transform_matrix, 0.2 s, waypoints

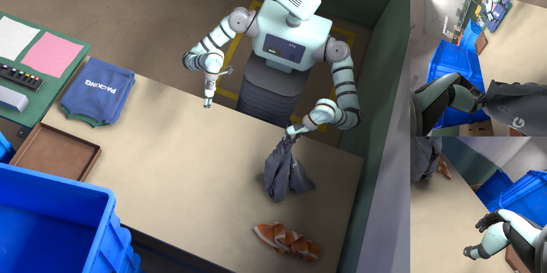R 430 -219 1085, 0 0 -100, 99 15 0, 44, tips 13 11 105, 17 68 105, 3 68 105. L 555 179 1204, 31 15 -94, -44 90 0, 0, tips 12 -33 104, 18 -38 104, 7 -41 105. Base. Camera 1418 100 2671, -45 -15 -88, -39 92 5
right matrix: -0.151 0.989 -0.005 0.430 0.989 0.151 0.001 -0.219 0.002 -0.004 -1.000 1.085; gripper: 0.044; thumb: 0.013 0.011 0.105; index: 0.017 0.068 0.105; middle: 0.003 0.068 0.105
left matrix: -0.843 -0.440 0.309 0.555 -0.415 0.898 0.146 0.179 -0.342 -0.005 -0.940 1.204; gripper: 0.000; thumb: 0.012 -0.033 0.104; index: 0.018 -0.038 0.104; middle: 0.007 -0.041 0.105
base: 0.000 0.000 0.000

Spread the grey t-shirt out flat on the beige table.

right matrix: -0.151 0.989 -0.002 0.429 0.989 0.151 0.003 -0.219 0.003 -0.001 -1.000 1.104; thumb: 0.012 0.011 0.104; middle: 0.004 0.068 0.105
left matrix: -0.842 -0.440 0.311 0.553 -0.415 0.898 0.146 0.178 -0.344 -0.006 -0.939 1.224; thumb: 0.017 -0.062 0.089; index: 0.015 -0.021 0.094; middle: 0.004 -0.032 0.099
